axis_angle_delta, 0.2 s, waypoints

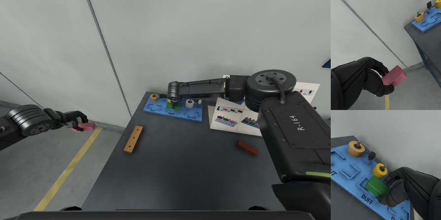R 601 -52 78, -3 0 -100, 97 -23 -3, 25, tips 13 20 104, 20 58 105, 5 58 105, -8 36 47, -18 35 42. L 420 383 127, 0 0 -100, -99 -12 0, 25, tips 12 -21 104, 20 -58 105, 6 -58 105, -9 -36 47, -18 -35 42. Base. Head 0 48. Camera 133 2 558, 67 0 -74, 0 -100 0

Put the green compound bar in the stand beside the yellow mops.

right position: 1.2 0.5 -2.5; rotation: -0.11 -0.99 -0.06 0.9; gripper: 1.0; thumb: 0.1 1.8 -0.5; index: -0.1 -0.9 -0.2; middle: 0.0 -0.9 -0.3; ring: 0.0 0.0 0.0; little: 0.0 0.0 0.0
left position: -0.1 -0.1 0.0; rotation: -0.63 -0.29 0.72 0.5; gripper: 1.0; thumb: 0.1 -1.8 -0.5; index: -0.1 1.1 -0.3; middle: -0.1 0.9 -0.3; ring: 0.0 0.0 0.0; little: 0.1 0.1 0.1
base: 0.0 0.1 0.0
